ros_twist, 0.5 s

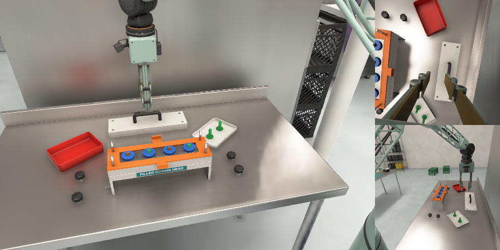R 615 -654 1004, 1 -1 -100, -1 -100 1, 50. Base. Camera 674 233 1505, -19 -80 -57, -97 23 1

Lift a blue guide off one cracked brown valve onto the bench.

twist: {linear: {x: 0.009, y: 0.236, z: 0.047}, angular: {x: 0.00, y: 0.00, z: 0.00}}
gripper: {position: 0.050}
cmd_vel: {linear: {x: 0.000, y: 0.000}, angular: {z: 0.000}}
